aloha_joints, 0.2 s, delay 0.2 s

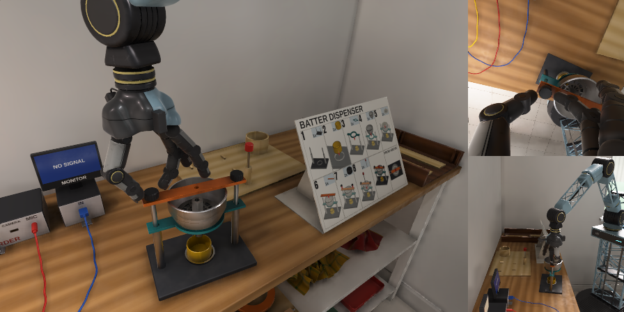R joints -11 37 -9 95 8 49 112, 758 64 230, -1 1 -100, -40 -92 0, 30, tips 0 -29 176, 30 101 174, 0 25 178, -30 101 173. Torso joints 546. Camera 465 406 520, 32 -82 -47, -93 -37 2
[-0.199, 0.642, -0.157, 1.664, 0.136, 0.857, 1.961, 0.20, 0.000, -0.029, 0.176, 0.030, 0.101, 0.174, 0.000, 0.025, 0.178, -0.030, 0.101, 0.173, 0.546]

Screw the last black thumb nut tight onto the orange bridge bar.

[-0.063, 0.637, 0.032, 1.664, -0.014, 0.847, 1.306, 0.23, 0.000, -0.029, 0.176, 0.030, 0.120, 0.162, 0.000, 0.028, 0.178, -0.030, 0.124, 0.158, 0.546]
